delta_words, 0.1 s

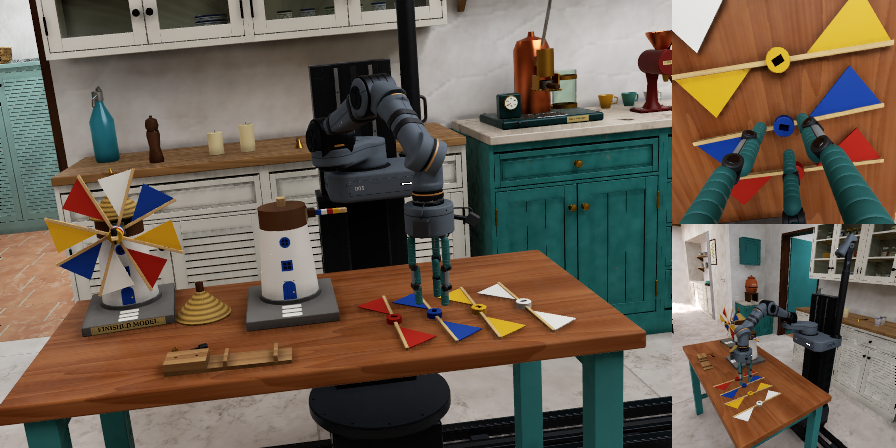R 158 536 1464, 0 100 0, 63 0 -78, 47. Base. Camera 583, -2 24 97, 100 9 0

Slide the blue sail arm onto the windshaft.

R down 11 tipaway 0 close 4
